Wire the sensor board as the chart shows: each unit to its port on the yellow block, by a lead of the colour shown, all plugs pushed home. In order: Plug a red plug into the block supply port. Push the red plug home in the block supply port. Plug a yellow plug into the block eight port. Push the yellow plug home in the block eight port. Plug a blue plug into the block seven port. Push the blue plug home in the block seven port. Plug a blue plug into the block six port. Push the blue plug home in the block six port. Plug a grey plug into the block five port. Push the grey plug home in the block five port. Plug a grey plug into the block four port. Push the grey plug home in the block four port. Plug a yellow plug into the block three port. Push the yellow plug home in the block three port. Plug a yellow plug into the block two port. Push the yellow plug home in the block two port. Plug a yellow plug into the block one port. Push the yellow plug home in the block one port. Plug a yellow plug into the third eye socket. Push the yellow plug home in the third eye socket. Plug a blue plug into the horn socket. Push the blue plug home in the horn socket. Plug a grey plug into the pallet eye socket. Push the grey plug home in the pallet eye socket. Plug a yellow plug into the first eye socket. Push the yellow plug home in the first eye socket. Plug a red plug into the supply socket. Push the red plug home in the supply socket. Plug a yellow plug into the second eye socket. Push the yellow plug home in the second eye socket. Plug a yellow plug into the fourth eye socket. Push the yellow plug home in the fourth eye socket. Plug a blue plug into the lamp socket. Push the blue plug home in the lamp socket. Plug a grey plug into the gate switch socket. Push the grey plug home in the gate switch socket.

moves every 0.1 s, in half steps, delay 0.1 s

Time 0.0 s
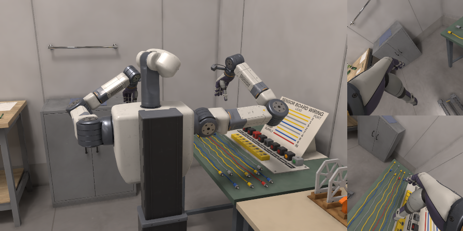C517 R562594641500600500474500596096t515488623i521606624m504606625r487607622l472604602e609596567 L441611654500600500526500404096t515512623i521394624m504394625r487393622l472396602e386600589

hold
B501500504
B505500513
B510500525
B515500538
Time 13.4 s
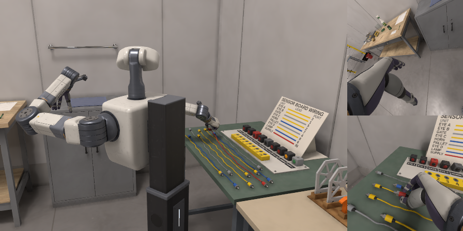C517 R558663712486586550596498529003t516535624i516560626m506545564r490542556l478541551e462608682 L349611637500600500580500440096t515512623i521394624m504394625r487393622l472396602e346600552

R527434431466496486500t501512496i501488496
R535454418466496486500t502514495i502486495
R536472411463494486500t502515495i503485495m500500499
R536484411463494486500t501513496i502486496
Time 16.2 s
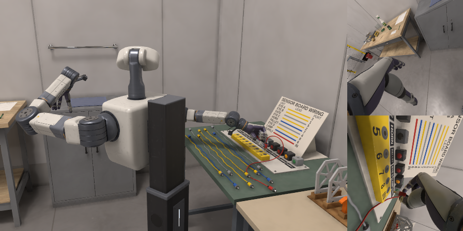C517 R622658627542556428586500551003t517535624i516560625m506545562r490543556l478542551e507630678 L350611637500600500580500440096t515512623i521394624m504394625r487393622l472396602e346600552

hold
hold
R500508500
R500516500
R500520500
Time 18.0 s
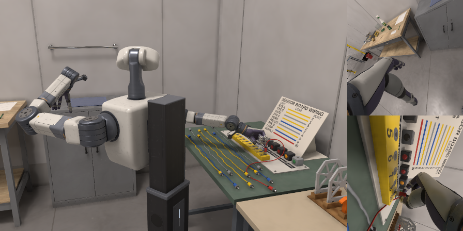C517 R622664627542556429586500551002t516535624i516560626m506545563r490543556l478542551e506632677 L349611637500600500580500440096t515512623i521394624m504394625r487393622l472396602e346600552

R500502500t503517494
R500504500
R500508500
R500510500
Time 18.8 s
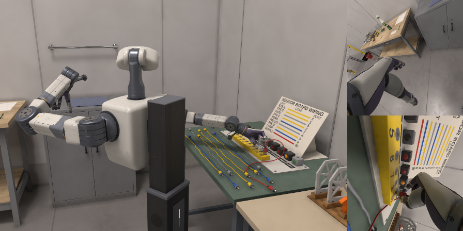C517 R622665627542556428586499551002t516536624i516560625m506545563r490543556l478542551e506633677 L349611637500600500580500440096t515512623i521394624m504394625r487393622l472396602e346600552

R500502500t501504499i501495499
R501494499t500499500i500501500
R503484497t500497500i500503500
R503476497t500496500i500504500
R501476496
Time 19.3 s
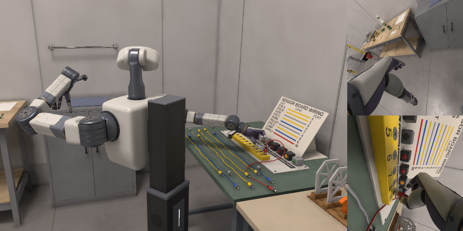C517 R623663627542556429586500551006t516533624i516562626m506545563r490543556l478542551e506632677 L350611638500600500580500440096t515512623i521394624m504394625r487393622l472396602e346600552

R501486499t500497500m500499502r500499501l500499501
Rt499498500m500501504r501497503l500500503
R501500501m500499506r500498506l500499503
R500500500m500500504r500499504l501498506
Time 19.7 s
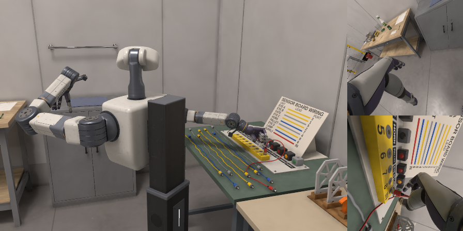C517 R623661627542556429586500551010t516530624i516565626m506545566r490540558l478541553e507631678 L350611637500600500580500440096t515512623i521394624m504394625r487393622l472396602e346600552

Rm500498505r500500503
Rm500499504r500500502l500500503
Rt500505500i500493499m500500505r500500504l501500502
R501500499r500500504
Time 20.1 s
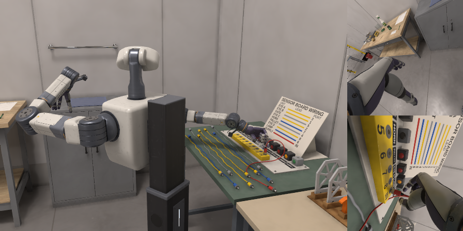C517 R623661627542556429586500551008t515530624i516564626m506543573r490540563l478540558e507631677 L350611637500600500580500440096t515512623i521394624m504394625r487393622l472396602e346600552

Rt500505500i500494500
R501500499t500504500i501496500l500500501
Rt500504500i501495500
R500504500t500504500i501494500
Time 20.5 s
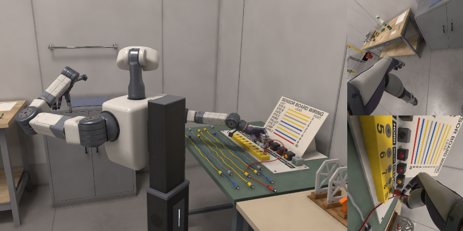C517 R623661626542556429586500551000t515536624i516557626m506544574r490540566l479539560e507632677 L350611637500600500580500440096t515512623i521394624m504394625r487393622l472396602e346600552

R499508501t500505500i499500500
R497512503t501506498i501494498r500500499
R499514504t502514496i503485495m500500497r500500497l500500498
R500516503t503519493i504478492l501500497
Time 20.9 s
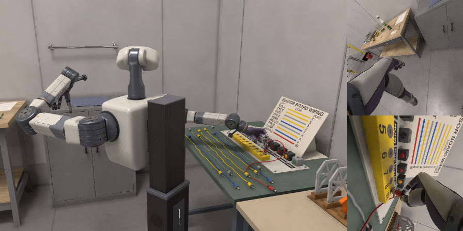C517 R623661626542555428586499551000t514538624i516557626m506544574r490540565l479539559e507632677 L349611637500600500580500440096t515512623i521394624m504394625r487393622l472396602e346600552

R499520501t503520492i504477491m500500497r500500497
R497524503m500500497r500500497l501501497
R497524503m500500497r500500497
Rm500500497r500500497l500500498
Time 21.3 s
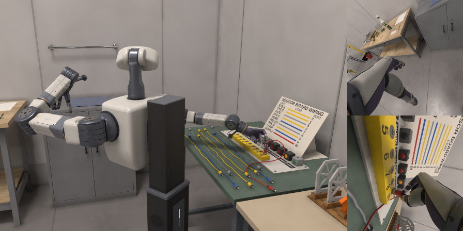C517 R623663627543555428586499551000t513540624i516557627m506544570r490540562l479540556e507632677 L349611637500600500580500440096t515512623i521394624m504394625r487393622l472396602e346600552

Rm500500497r500500497l500500498
hold
Rm500500497r500501498l500501498
Rt504518493
R500512500t503512496i503485494m500500501r500500501l501500500
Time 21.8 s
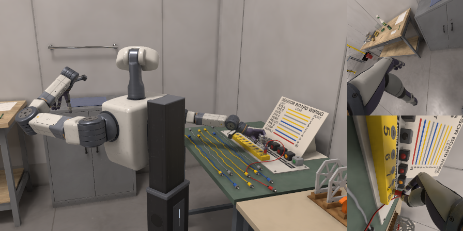C517 R623663627543555428586499551000t513540624i516557627m507544566r490540558l479541553e506633677 L349611637500600500580500440096t515512623i521394624m504394625r487393622l472396602e346600552

R499508501t502499499i500498498m500501504r500500504l501499504
R497506503t502490500i500508499m500500504l500499503
R497500506t501489500i499509499m500498505r499501505
R494494511t501489500i499509499m500498504l500500502
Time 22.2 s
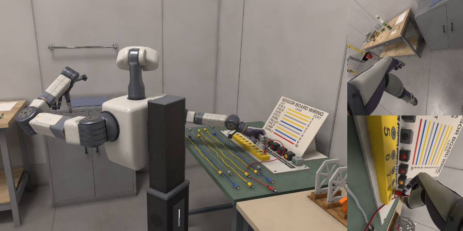C517 R622663627542556429586500551003t515534624i516561625m507544569r490540562l479540556e506632677 L350611637500600500580500440096t515512623i521394624m504394625r487393622l472396602e346600552

R490486515t500495501i499504500m500499503r500500502
R480478528503500500500t501499500i500501500m500501502r500500502
R471470545506500503500t500501500l500500502
R464462560515502507500i500499500
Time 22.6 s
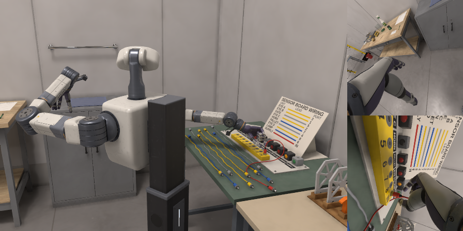C517 R619660632542557429586499551013t515527624i515567625m507543573r490541565l479540558e503630679 L350611637500600500580500440096t515512623i521394624m504394625r487393622l472396602e346600552

R457456570528504512500r500499501
R453454575534506514500l500499501
R453456577535506516500
R451460579535504516500
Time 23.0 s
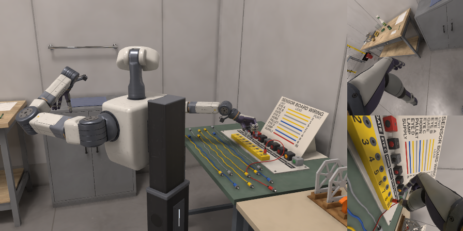C517 R610651648535573441588497548012t515528624i515566625m507543574r490540566l478539559e495620683 L350611637500600500580500440096t515512623i521394624m504394625r487393622l472396602e346600552

R450468580534504514500
R447476583534504514500
R447484583534504517500
R448494584535504516500
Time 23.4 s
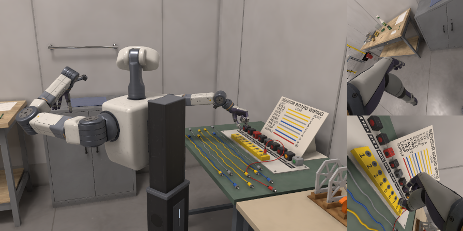C517 R598645666524589461590495544012t515528624i515566625m507543574r490540566l478539560e487613685 L350611637500600500580500440096t515512623i521394624m504394625r487393622l472396602e346600552

R448502584535506516500
R447510583534504514500
R447516583534504514500
R447518583535504516500
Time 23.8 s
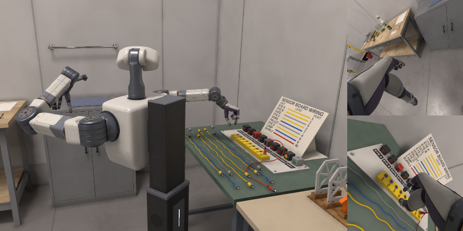C517 R587647685513598484592494540012t515528624i515566625m507543574r490540566l478539560e479607686 L350611637500600500580500440096t515512623i521394624m504394625r487393622l472396602e346600552

R447518583535504516500
R447518583535504516500
R448520582535504516500
R447524583535504516500
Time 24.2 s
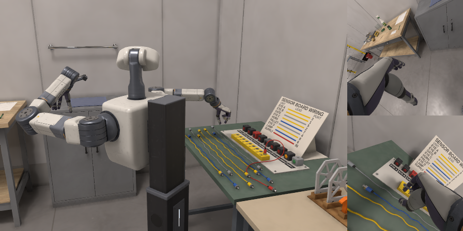C517 R575650704501600510593495535012t515528624i515566625m507543574r490540566l478539560e472602685 L350611637500600500580500440096t515512623i521394624m504394625r487393622l472396602e346600552

R448530582534504514500
R450538577534506514500
R451546576534506514500
R456550569534504514500
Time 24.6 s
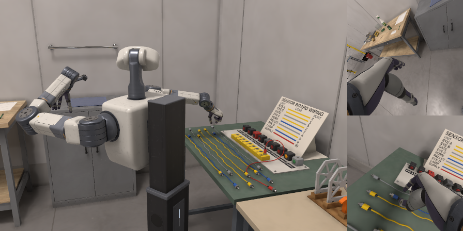C517 R564657722492594534595497531012t515528624i515566625m507543574r490540566l478539560e466600684 L350611637500600500580500440096t515512623i521394624m504394625r487393622l472396602e346600552

R460552562530504513500
R467546549523502509500
R476536538515502507500
R489520520
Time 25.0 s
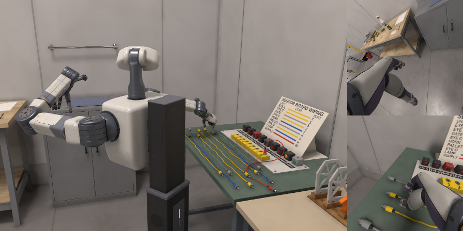C517 R555667735485584552596499528012t515528624i515566625m507543574r490540566l478539560e464604683 L350611638500600500580500440096t515512623i521394624m504394625r487393622l472396602e346600552

hold
hold
hold
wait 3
R500510511
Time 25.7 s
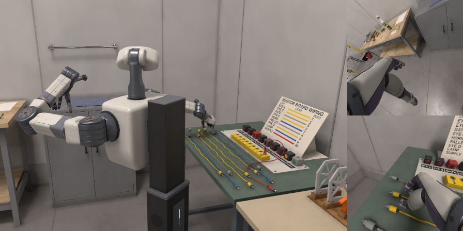C517 R554669736484583553596500528012t515528624i515566625m507543574r490540566l478539560e464605683 L350611637500600500580500440096t515512623i521394624m504394625r487393622l472396602e346600552

R500520523
R503526528
R501526527
R501526521
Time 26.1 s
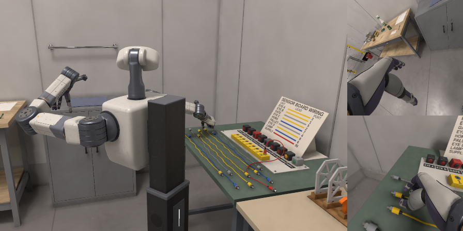C517 R555672740484583553596500528012t515528624i515566625m507543574r490540566l478539560e465607683 L350611637500600500580500440096t515512623i521394624m504394625r487393622l472396602e346600552

R501522513501500499500
R500520506
R499514501
R500508500
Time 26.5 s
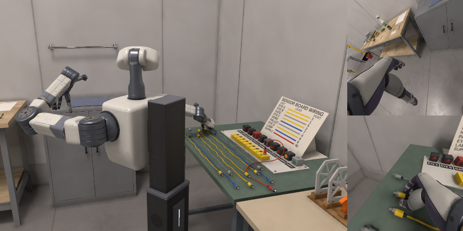C517 R555677743485583554596500528012t515528624i515566625m507543574r490540566l478539560e467610683 L350611637500600500580500440096t515512623i521394624m504394625r487393622l472396602e346600552

hold
hold
Rt500505499i501495499r500501499l501501499
Rt500509498i501490498m500500497r500500497l501501497
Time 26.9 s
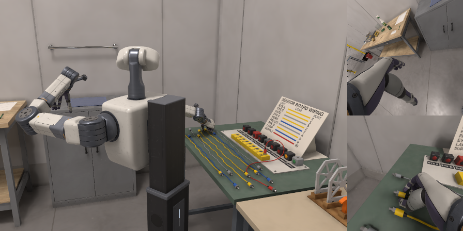C517 R555677743485583554596500528012t516528624i515566625m507543574r490540566l478539560e467611683 L349611637500600500580500440096t515512623i521394624m504394625r487393622l472396602e346600552

Rt500515496i502485496
Rt500514496i502487496m500500497r500500497l501500497
Rt500514496i502488496m500500497r500500497
Ri502488496m500500497r500500497l500500498
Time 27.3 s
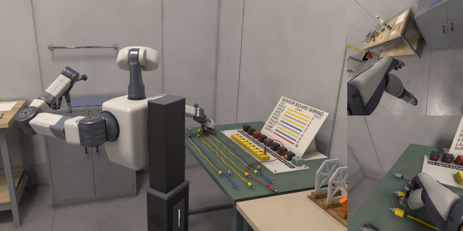C517 R555678743485583554596500528002t517534623i516559624m507543570r490540563l479540556e467611683 L350611637500600500580500440096t515512623i521394624m504394625r487393622l472396602e346600552

Rt500514496i502487496m500500497r500500497l500500498
Rt500514495m500500497r500500497l500500498
Ri502486495m500500497l500501498
Rm500500497r500501497l500501498
